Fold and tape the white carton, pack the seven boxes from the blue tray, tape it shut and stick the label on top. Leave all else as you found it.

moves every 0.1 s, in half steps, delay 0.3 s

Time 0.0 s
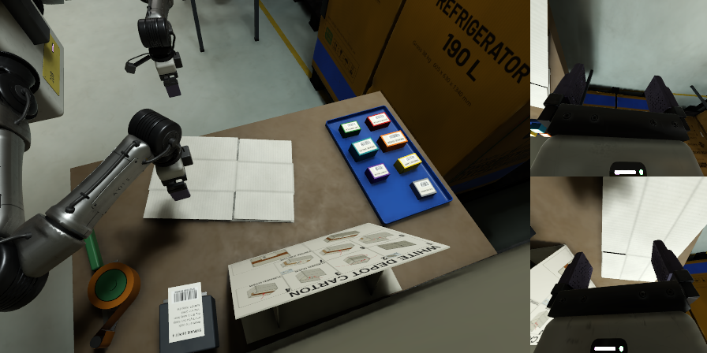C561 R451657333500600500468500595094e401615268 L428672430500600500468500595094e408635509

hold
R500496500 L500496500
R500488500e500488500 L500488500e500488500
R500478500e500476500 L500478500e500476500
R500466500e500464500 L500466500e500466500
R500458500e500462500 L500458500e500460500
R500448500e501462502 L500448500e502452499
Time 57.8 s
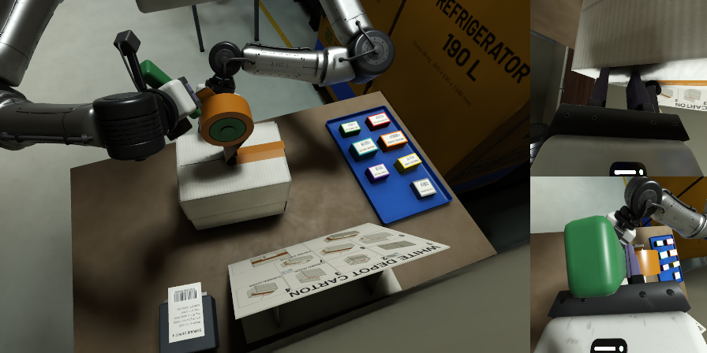C561 R464599343515556582584450519022e381592332 L469646359474579444590499457030e563613392

R403528480506500477500
R403528480506500477500
R402528482505498479500e435492544
R404528481502500483500
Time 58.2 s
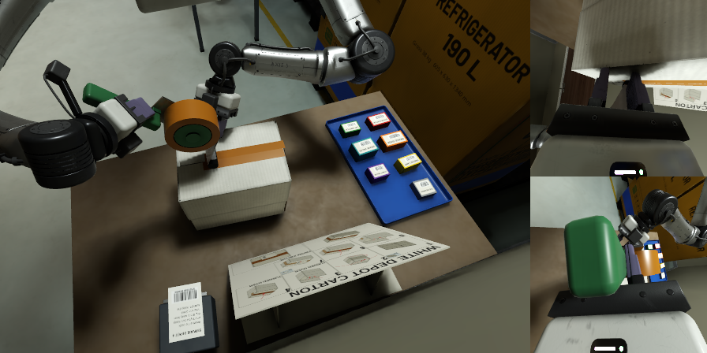C561 R446603339525549584573434517022e362596342 L469646359474579444590499457030e563613392

R408526481503500485500
R433518486
R464506492
R485500497
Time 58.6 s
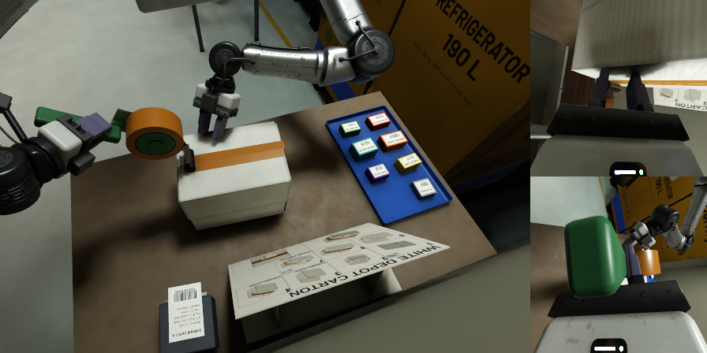C561 R423609334534539586559420513022e348595351 L469646359474579444590499457030e563613392

R493498499
R497496499500500496500
R500496500
R503498501501500497500
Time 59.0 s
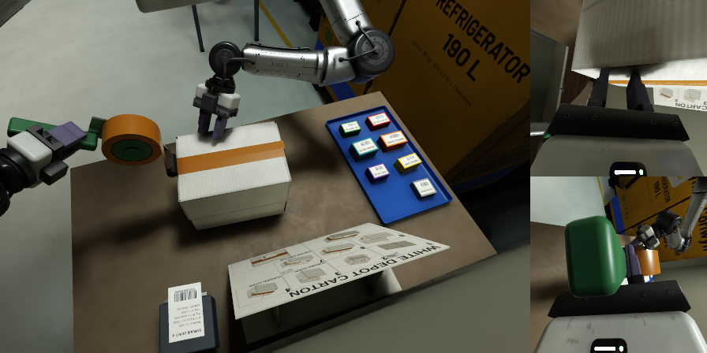C561 R414611332535537586557419512022e344594354 L469646359474579444590499457030e563613392

R505502502
R504510500
R503520501
R501532502
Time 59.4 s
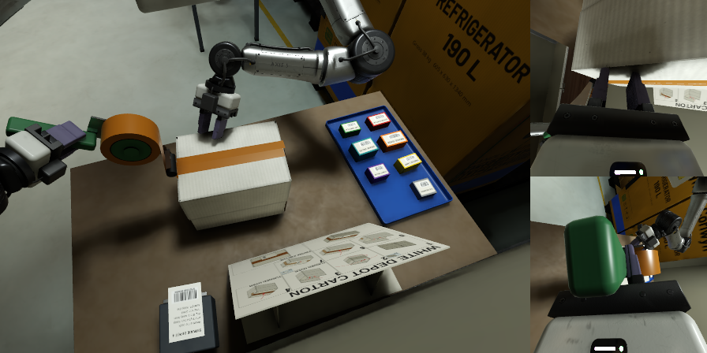C561 R413611332535538586556418513022e344594355 L469646359474579444590499457030e562613392

R504542503
R508550507
R507536505
R504526500
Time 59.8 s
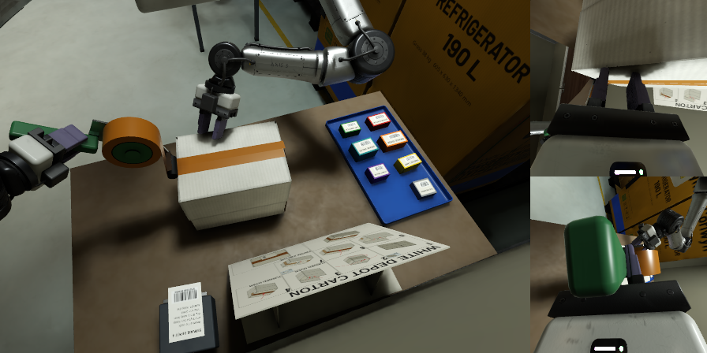C561 R413614332535537586555418513022e344595355 L469646359475579444590499457030e563612392

R505516502
R516498505498500501500
R527482508498500510500
R533474507498498513500
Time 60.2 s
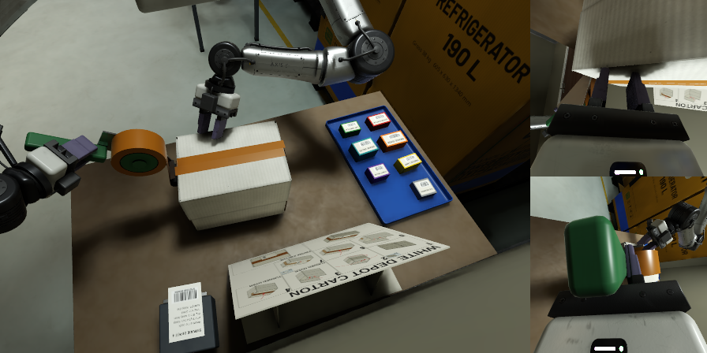C561 R414622332534538586558420513022e345598355 L469646359474579444590499457030e562613392

R535474506498498513500
R538476507498500513500
R537476510498500513500
R537478510498500513500
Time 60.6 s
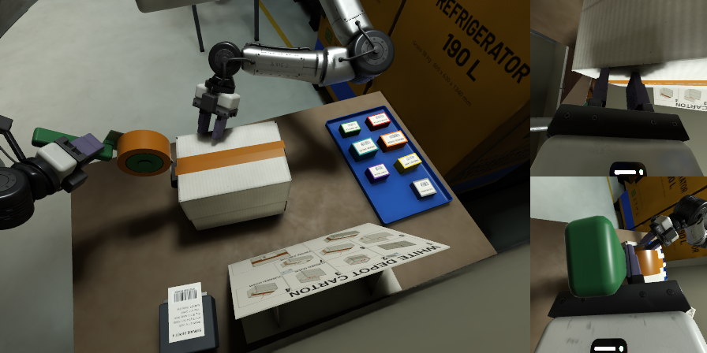C561 R417621333530544585566426515022e347597353 L469646359474579444590499457030e562613392

R537480510498500510500
R528488505501500502500
hold
R507498505
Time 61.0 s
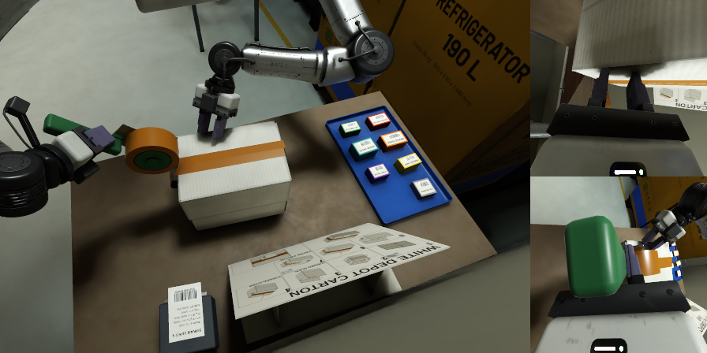C561 R424616335522551583577439517022e351596349 L469646359474579444590499457030e563613392

hold
R502498504
R488500499
R473502496
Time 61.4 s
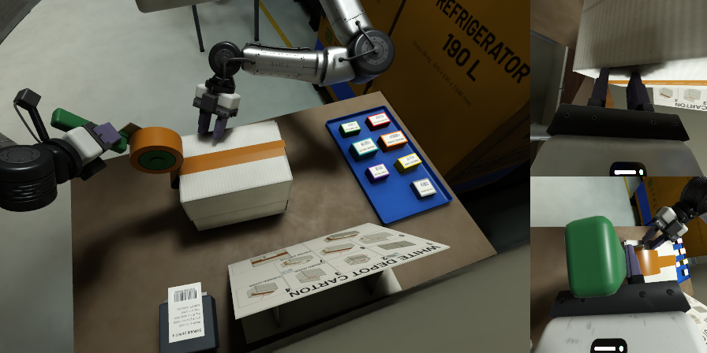C561 R427615335520553582581443517022e353595347 L469646359475579444590499457030e563613392

R460504494
R451504490499500498500 L500502500501502502540
R440500482490500498500 L512476501501502502540e516478496
R431496473483502498500 L530446500504500503540e532458496
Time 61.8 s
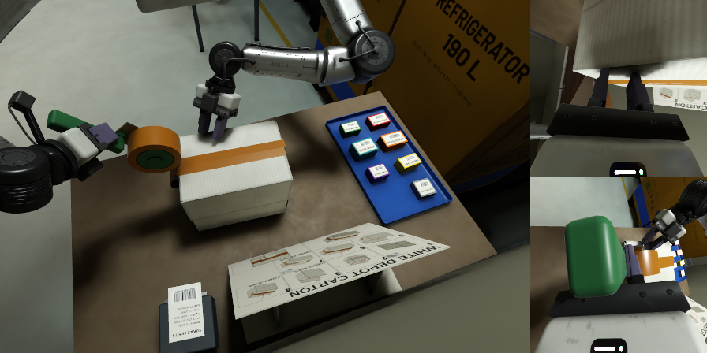C561 R424615335521552583578440517022e351595349 L469646359474579444590499457030e562613392

R433502468474504498500 L550442496508504502540
R441516466467506497500 L562462492514512501540
R454534466464506497500 L570484492520516503536
R467546463464506497500 L572492491522518507500
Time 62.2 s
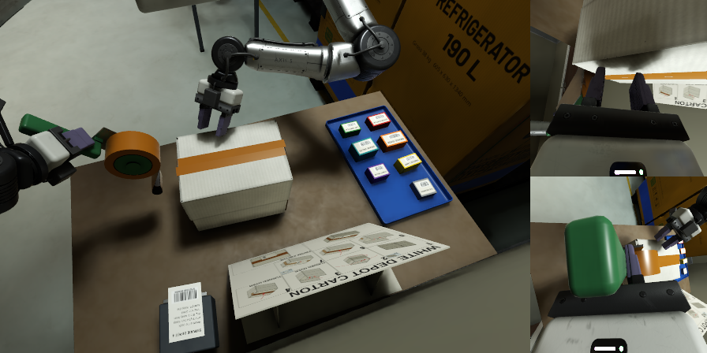C561 R412616331522557579578441520022e345592353 L472641359473579445590500456045e566608391

R478554464462506498500 L576498489523518508500
R486558466462506498500 L579498487522518511500
R492560468464506497500e484496517 L582498488517516516500
R494562467464506497500e486498517 L585500489515516519500
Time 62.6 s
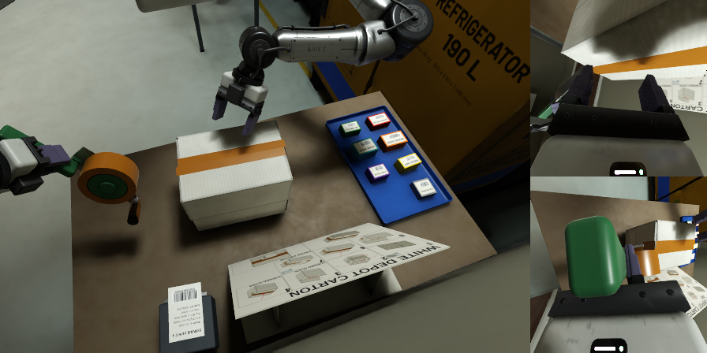C561 R402622324526574562579447531022e338588358 L486635358466584458585508448077e581598398

R493562465462506498500e486500517 L584502491510516522500
R494560467462506498500 L582504492503514523500
R494560467462506498500 L579506494495512525500
R492558468462506498500 L571508496489512526500
